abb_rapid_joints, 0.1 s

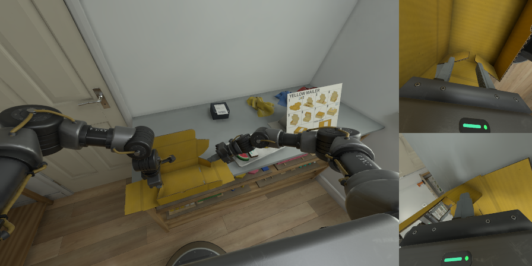R joints 61 44 -94 89 -27 16 -32, 526 -152 871, 11 78 -62, -26 -58 -77, 0. L joints 87 14 -114 109 -69 -19 100, 455 111 895, 14 1 -99, -98 -11 -14, 51. Torso joints 817. Base. Head -11 46. Camera 126 -18 1514, 68 -13 -72, -19 -98 0
T_ROB_R: MoveAbsJ [61.3,44.0,-93.9,89.0,-26.8,15.6,-32.0], vmax, fine, tool0;
T_ROB_R: g_MoveTo 0.0;
T_ROB_L: MoveAbsJ [86.9,13.8,-113.9,109.1,-68.7,-18.6,100.4], vmax, fine, tool0;
T_ROB_L: g_MoveTo 50.6;
Set_torso [817.2];
Set_base [0.0,0.0,0.0];
Set_head [-11.2,46.2];

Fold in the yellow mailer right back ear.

T_ROB_R: MoveAbsJ [63.2,43.6,-95.1,102.8,-30.1,-8.6,-19.0], vmax, fine, tool0;
T_ROB_L: MoveAbsJ [86.1,13.8,-114.3,108.2,-68.1,-18.8,99.6], vmax, fine, tool0;
T_ROB_L: g_MoveTo 52.1;
Set_torso [815.6];
